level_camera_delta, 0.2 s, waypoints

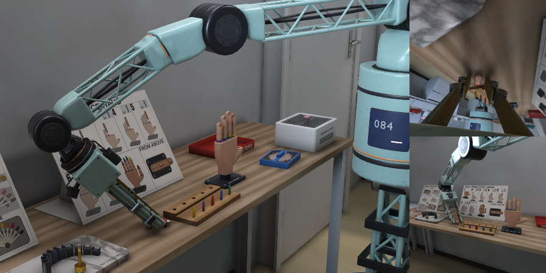R -130 593 1322, 64 73 25, -36 0 93, 44. Camera 623, 0 28 96, 100 0 0

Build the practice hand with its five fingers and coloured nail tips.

R500499500499499500456
